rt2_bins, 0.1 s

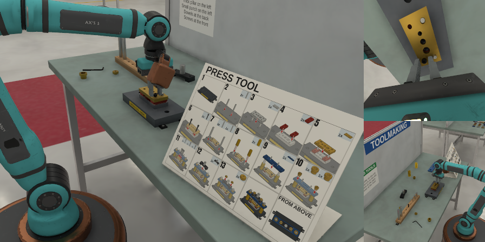R 381 -231 957, 0 0 -100, 85 -52 0, 20. Base. Camera -460 -871 1418, 74 47 -48, 54 -84 3

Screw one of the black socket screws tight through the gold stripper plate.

0 128 128 128 128 128 170 208 128 128 128
